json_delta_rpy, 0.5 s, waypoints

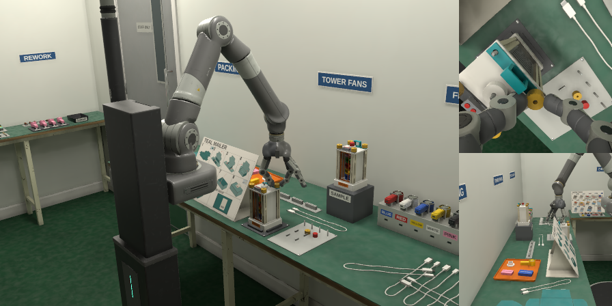R 500 -17 197, 0 0 -100, 75 -66 0, 17, tips 0 -22 176, 30 99 175, 0 19 178, -30 104 172. Base. Camera -709 -1259 881, 59 75 -31, 78 -63 -4

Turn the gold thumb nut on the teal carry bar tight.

{"arm": {"position": {"x": 0.2, "y": 0.1, "z": -0.2}, "rotation": {"roll": -0.1, "pitch": 0.0, "yaw": 43.7}, "grip": 0.14, "thumb": {"thumb_x": 0.0, "thumb_y": -1.2, "thumb_z": -0.2}, "index": {"index_x": 0.0, "index_y": 4.6, "index_z": -2.3}, "middle": {"middle_x": 0.0, "middle_y": 1.5, "middle_z": 0.0}, "ring": {"ring_x": 0.0, "ring_y": 2.4, "ring_z": -1.2}}, "base": {"forward": -0.2, "left": 0.0, "turn_left": 0.0}}
